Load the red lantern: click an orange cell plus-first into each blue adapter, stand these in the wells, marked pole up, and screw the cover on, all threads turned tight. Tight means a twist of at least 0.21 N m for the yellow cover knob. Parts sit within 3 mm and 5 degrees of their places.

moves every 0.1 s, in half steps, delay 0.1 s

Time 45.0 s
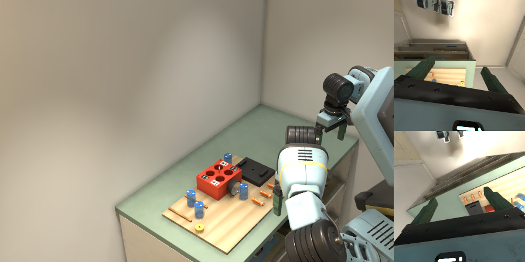C533 R604713557501600499420500441110e674676579 L560711483500600500420500440110e554671407

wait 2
L497500498500498500500
L494502494503496499500
L490502489503496499500
L488504486503494499500e501512482
L484504484504490498500e504514477
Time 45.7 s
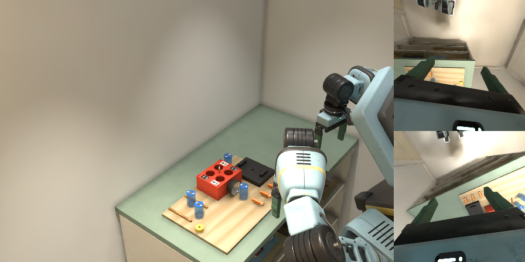C533 R604713557501600499420500441110e674676579 L558711481500600501421501438110e553673405

L481506482505490496500e501520475
L478510478506490497500e498528471
L477512477506488497500e497532470
L477516477508486495500e497538470
L477520477506486494500e494542471
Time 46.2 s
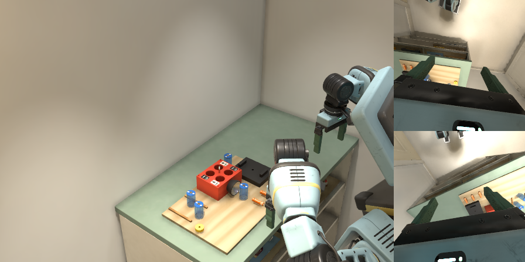C533 R604713557501600499420500441110e674676580 L552713475504600507429507430110e553679398

L478522478507488492500e491546472
L480526479507490492500e490550473
L481530482507490492500e487554478
L484534488506490490500e484558484
L485536494506494490500
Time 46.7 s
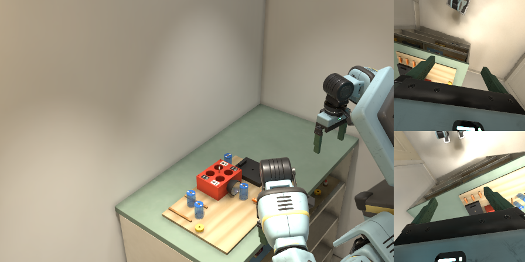C533 R604713557501600499420500441110e674676580 L547720470509599514437517424110e550693390

L489538498505496491500e480558495
L492538505505498491500e477556503
L496538511503500490500e471558513
L499538518502502492500e471554518
L502536524501506494500e468550527
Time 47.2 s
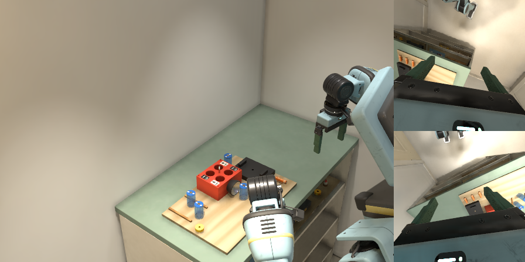C533 R604713557501600499420500441110e674676580 L544731471519596520442527423110e544709390

L506532529500508496500e466544533
L508530533498508499500e468534539
L510528534497508501500e468530542
Re498500499 L514524536496510502500e469524544
L514520536495512504500e470516550
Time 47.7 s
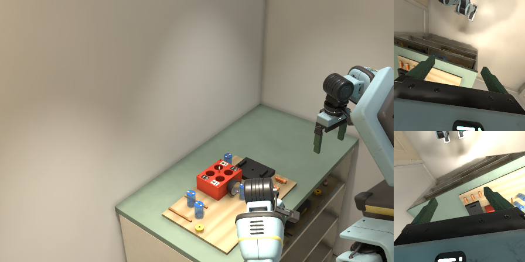C533 R604713557501600499420500441110e674676579 L546739479523596518438528427110e536720399

Re498498499 L515516537494512506500e472506551
L515514534493512508500e473498549
L512510530494512510500e477494547
L511508528494510510500e481490544
L511506525494508510500e483486541
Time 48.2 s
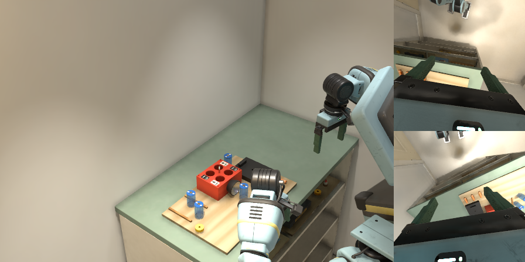C533 R604713557501600499420500441110e674676579 L550743488518598510428520433110e529721413

L510504522495508513500e486482538
L508504518495508513500e489480535
Re501498498 L506502517494506510500e493478531
L504502514494506510500e495480525
L503500511497504510500e497484521
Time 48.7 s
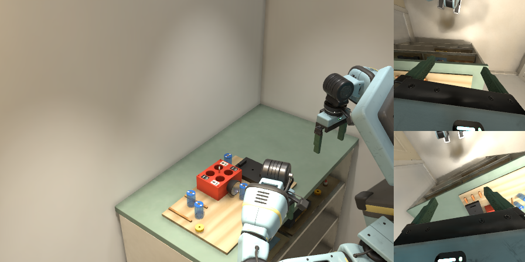C533 R604714557501600499420500441110e675675579 L552745493507600503422508438110e526717423

L502498508497504510500e498484520
L500498507496502507500
L501500505497502505500
hold
hold
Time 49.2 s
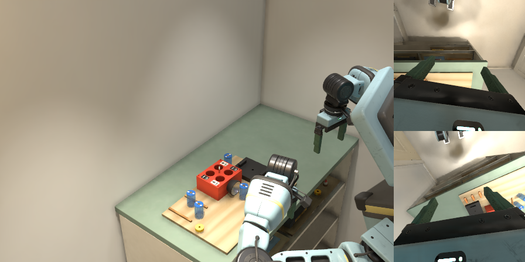C533 R604713557501600499420500441110e675676579 L553744495501600500420501440110e525713428

hold
B503498503
B511494511
B523488522
B535483532
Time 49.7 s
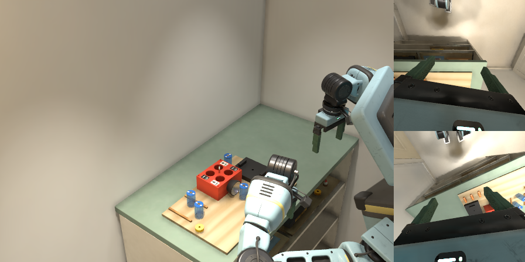C533 R602713558501600500421500439110e673676581 L552744495500600500421500438110e525713428

B544478541
B551475548
L499500502 B555473552
B555473552
B552475549
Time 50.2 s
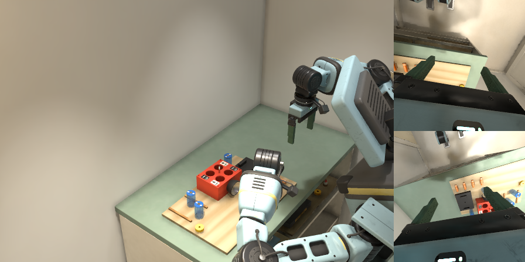C533 R581713575501600500433500426110e649676607 L542744505500600500433500426110e527713433

B547478544
B539481537
B529485528
B517491517
hold
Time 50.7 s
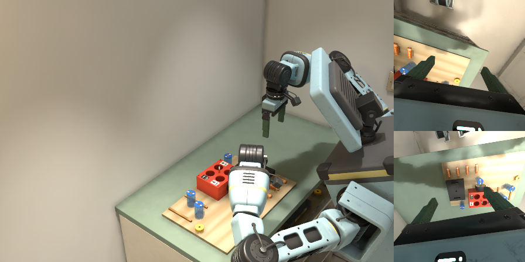C533 R561714586501600499444500417110e622676629 L533745511501600500444500417110e529713438

hold
hold
hold
hold
hold
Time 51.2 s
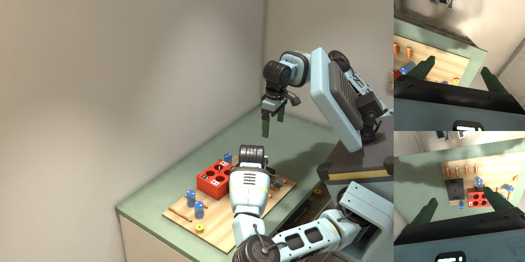C533 R561713585501600500444500417110e620676630 L533744510500600500445500417110e529713437

hold
R504510498502500501500 L491502507
R504526498502502504460 L480506518500498500460
R505552499505504508460 L464514537500494500460
R508574498507504511460 L449518551500492500460
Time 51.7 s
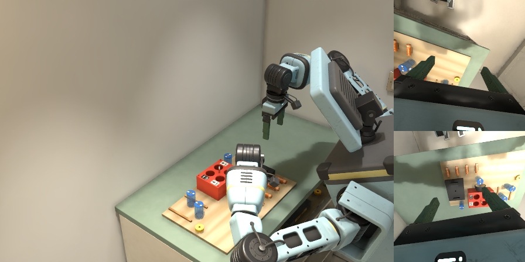C533 R561717585499600501443500418095e620676631 L530745513501600500446500416103e528713439

R512594495509504512460e506516522 L432522564500492500460
R516606493511506516460e503516518 L421526574499490502469
R516612493511506516474e496518511 L419530578501488503500
R516614493511506516500 L419532578502490501500
R515612495511506516500 L420534576502490501500e481506575
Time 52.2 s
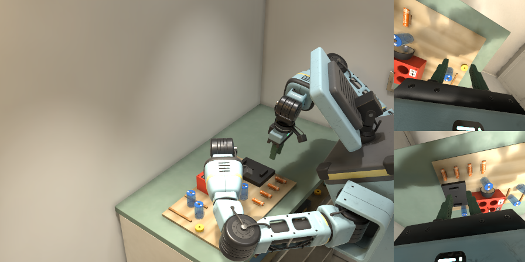C533 R565742583487599511439501421033e620681636 L513752530501600500453500412050e520715456

R515610495510506515500 L426538570501490503500e486506575
R513598494508504514500 L438536558501492503500e490508564
R510580494507504511500 L453532544501494503500
R509558496505502508500 L473522526
R504534498 L486510512
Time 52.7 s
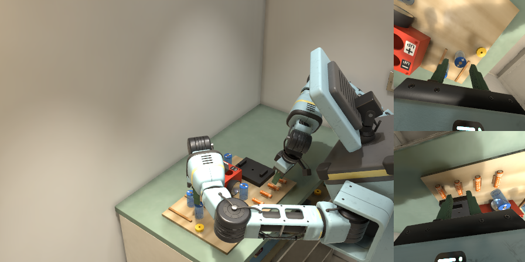C533 R568771582475594522435500424033e613688633 L494762548500600500460500408050e517717475

R501516498
hold
L500500500
hold
hold
R503510499 L500510496
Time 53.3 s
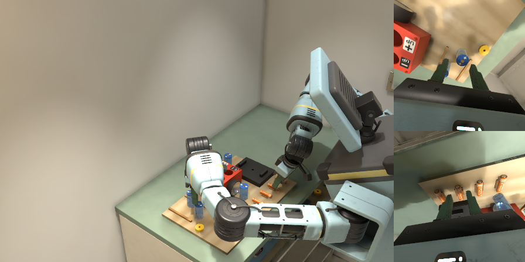C533 R569775581474594522435500424033e611690633 L493763549500600500460500408050e517718477

R504520498 L501520491
R504528498e489508491 L502530489
R501528498e489508491 L502536492
R500522500e491510495 L500528496
R500512500500500500468e496508500 L500516500
